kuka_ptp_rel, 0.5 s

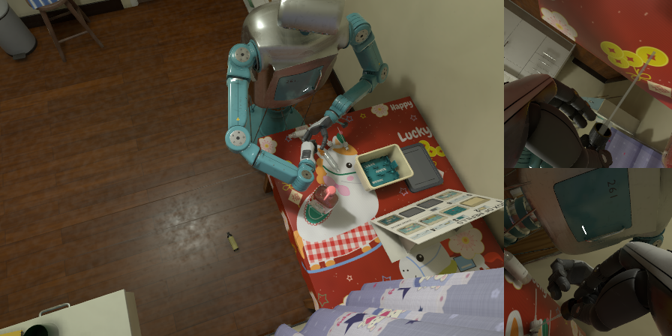R joints 83 26 -85 72 143 -89 -128, 437 -40 847, -22 58 -78, -87 25 43, 4, tips 15 36 124, 21 56 126, 3 55 125. L joints 25 37 -56 129 27 -27 -107, 421 -18 829, 87 -50 0, 45 78 43, 42, tips 15 -18 124, 21 -75 125, 4 -75 125. Torso joints 206. Base. Camera 879 -511 2061, -34 15 -93, 34 94 3

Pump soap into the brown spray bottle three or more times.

R: PTP_REL {A1 -0.03, A2 -0.09, A3 0.01, A4 -0.31, A5 0.01, A6 -0.18, A7 -0.14}
R: GRIP(0.0)
R: SET_thumb({thumb_x -0.1, thumb_y -3.9, thumb_z 1.4})
R: SET_index({index_x 0.5, index_y 2.7, index_z 1.7})
L: PTP_REL {A1 -8.12, A2 5.63, A3 1.85, A4 6.61, A5 -4.72, A6 1.89, A7 1.18}
L: GRIP(42.8)
